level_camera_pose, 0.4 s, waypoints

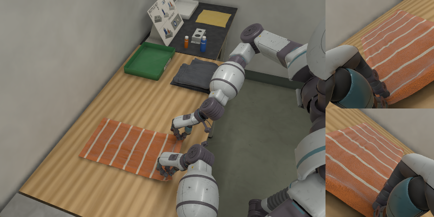R 81 1082 899, -11 99 2, -97 -11 22, 0, tips 18 47 153, 26 58 153, 6 62 154. L 21 1081 695, -9 99 4, 93 10 -36, 0, tips 21 -46 154, 33 -62 155, 6 -61 153. Base. Camera 1136, 0 70 71, 100 0 0
R520770475489599502403489522000t500500500i500500500m500500500 L505770424491599504593510464000t500500500i500500500m500500500 B500500500

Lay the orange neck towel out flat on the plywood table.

R525772474491600502403491522000t506523491i502487495m501492496 L510772422492600504593509463000t503473490i496517493m501506498
